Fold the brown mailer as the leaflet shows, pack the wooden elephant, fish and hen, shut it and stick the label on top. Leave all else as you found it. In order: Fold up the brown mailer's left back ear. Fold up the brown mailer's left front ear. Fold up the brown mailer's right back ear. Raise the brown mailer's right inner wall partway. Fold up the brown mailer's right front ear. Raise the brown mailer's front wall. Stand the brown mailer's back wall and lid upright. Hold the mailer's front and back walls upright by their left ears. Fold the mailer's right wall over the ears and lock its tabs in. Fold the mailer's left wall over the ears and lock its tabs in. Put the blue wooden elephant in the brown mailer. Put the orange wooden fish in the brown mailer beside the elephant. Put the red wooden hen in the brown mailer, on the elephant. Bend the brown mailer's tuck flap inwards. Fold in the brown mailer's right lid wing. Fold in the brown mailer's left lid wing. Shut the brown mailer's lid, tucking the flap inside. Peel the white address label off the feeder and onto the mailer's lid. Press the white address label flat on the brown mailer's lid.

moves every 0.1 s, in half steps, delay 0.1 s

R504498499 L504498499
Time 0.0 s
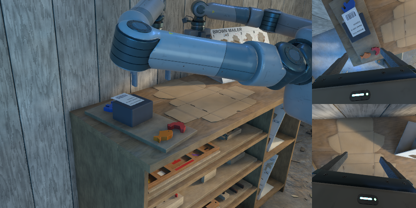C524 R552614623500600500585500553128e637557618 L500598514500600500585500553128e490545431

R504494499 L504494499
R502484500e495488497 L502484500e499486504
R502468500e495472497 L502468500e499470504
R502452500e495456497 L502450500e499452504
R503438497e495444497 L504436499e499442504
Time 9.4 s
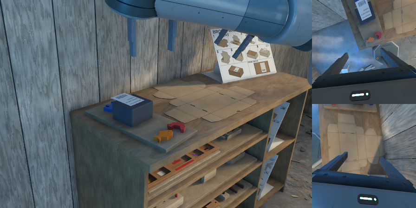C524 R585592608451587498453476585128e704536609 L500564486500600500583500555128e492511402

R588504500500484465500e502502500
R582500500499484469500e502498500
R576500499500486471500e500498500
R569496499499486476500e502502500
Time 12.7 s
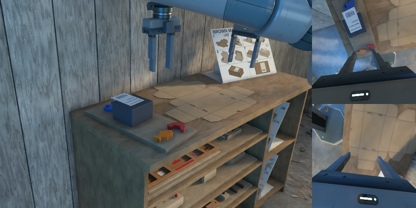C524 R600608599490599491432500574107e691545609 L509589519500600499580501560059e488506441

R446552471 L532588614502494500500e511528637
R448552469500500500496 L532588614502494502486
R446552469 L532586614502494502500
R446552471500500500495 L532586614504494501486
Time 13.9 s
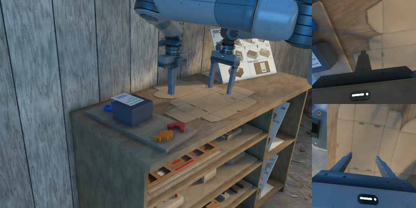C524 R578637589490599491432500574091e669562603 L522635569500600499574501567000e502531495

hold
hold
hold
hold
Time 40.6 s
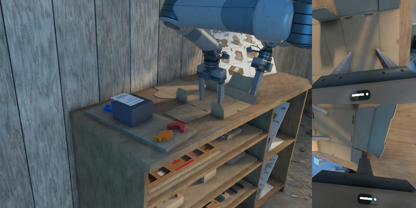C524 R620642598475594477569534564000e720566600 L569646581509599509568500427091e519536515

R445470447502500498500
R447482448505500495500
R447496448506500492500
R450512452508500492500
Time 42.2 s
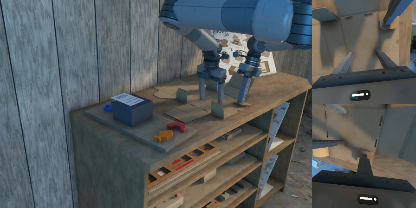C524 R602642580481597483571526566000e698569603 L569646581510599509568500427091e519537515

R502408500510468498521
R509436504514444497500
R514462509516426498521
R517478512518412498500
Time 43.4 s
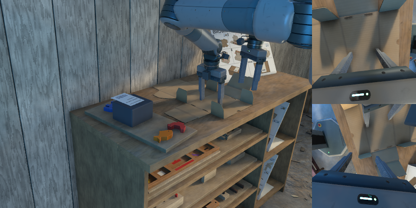C524 R609626584496600496463502593093e693553608 L569646581510599509568500427091e520537515

R511574512505448497500
R501580512503472497500
R491568516502488500503
R484542520
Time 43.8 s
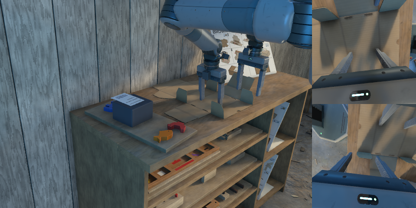C524 R611635586500600500433500574093e692556607 L569646581510599509568500427091e520537515

R479518523
R477490524
R475468526
R470456531
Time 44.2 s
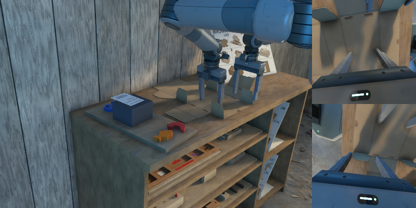C524 R608640589500600500432500573096e690558606 L569646581509599509568500427091e520537515

R464454539
R459460544502500502497
R454468550
R451478554
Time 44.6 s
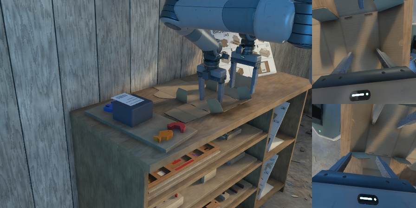C524 R605633593502600498432502573097e686554607 L569646581510599509568500427091e520537515

R449490555
R451502554
R453510554505502505500e469496497
R456516549
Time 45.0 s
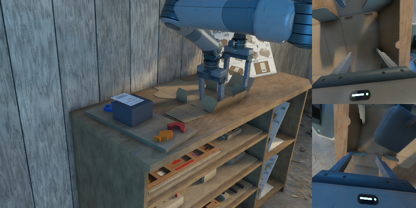C524 R597629601502600498431503573095e680552607 L569646581510599509568500427091e520537515

R460518542
R474516529
hold
hold
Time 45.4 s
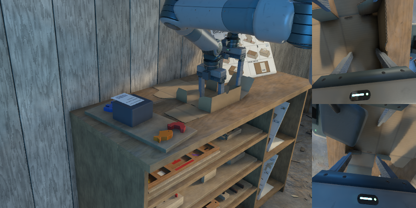C524 R592630606502600498431503573096e674551606 L569646581510599509568500427091e520537515

hold
hold
hold
R476482528
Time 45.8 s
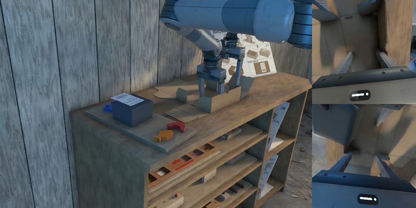C524 R591630607502600498432503573095e674551606 L568646581510599509568500427090e520537515

R454458551
R430460578
R421486586
R432538571
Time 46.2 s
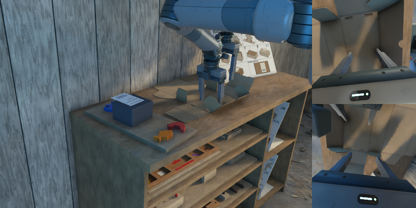C524 R582625617500600499432501573094e665549605 L568646581510599509568500427090e520537515

R455584547
R484596518e466548479
R504578499e493538489
R515548486e516524498
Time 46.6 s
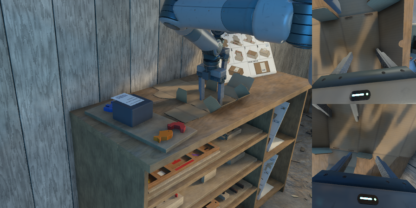C524 R577637622501600499432501573094e658555601 L568646581510599509568500427090e520537515

R520522479e528508506
R522496479e529498510
R522476479
R524466472
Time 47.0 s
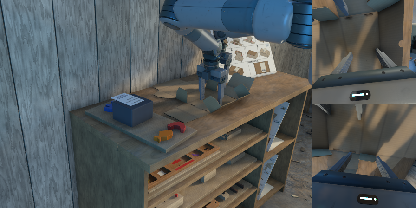C524 R579639620499600501432499573096e661555602 L568646581510599509568500427090e520537515

R530464469
R535470463
R538476461
R540482458
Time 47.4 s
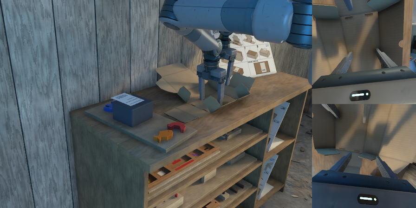C524 R583632617498600502432497573096e667552605 L569646581510599509568500427091e520537515

R542488458
R537498463500500498500
R532506470502500502479
R522512479505500505500
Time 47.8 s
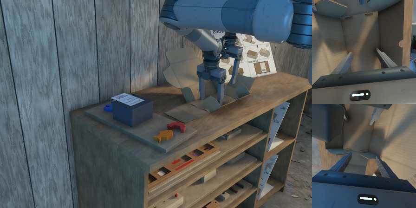C524 R588629611497600504432495573095e673551606 L569646581510599509568500427091e520537515

R515514486506500507460
R512518489506500507465
R510518490506500507470
R506520492
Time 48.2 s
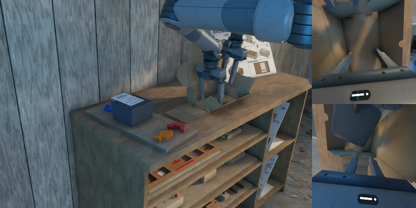C524 R590629609491599509432487573026e679552607 L569646581510599509568500427091e520537515

R503518495e502504500
R502518500
hold
hold
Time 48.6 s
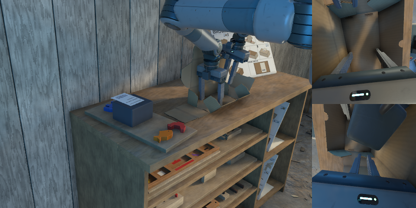C524 R590630608489599511433485572024e681552607 L569646581510599509568500427091e520537515

hold
L507488494502500500493
L509446486
Re495510497 L507408468497500503500e482426486
L499380449494500508516e481402482
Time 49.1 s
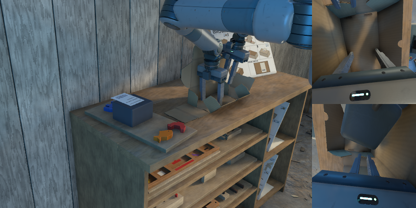C524 R590630608489599510433485572023e681552607 L569645580510599509568500427084e519536515

L483392426488500511500e480406476
L468418413486500509540e471424464
L449458409483500508527
L441496413485500506500
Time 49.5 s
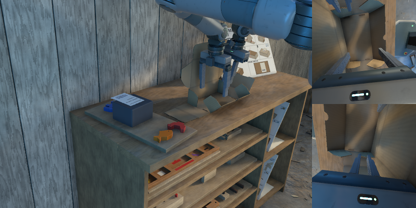C524 R590630608489599510433485572023e681552607 L567628571505600505568500427126e515521511

L452524435
L473534463492500502500
R502516500500500498500 L488536484
L495530497
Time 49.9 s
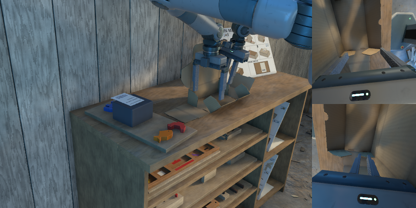C524 R590630608489599511433485572023e682552607 L560629560503600499568497427127e510520505

L492522502493500497500
L488518509490500492484
L481516515487500489500
L483516514487500487477
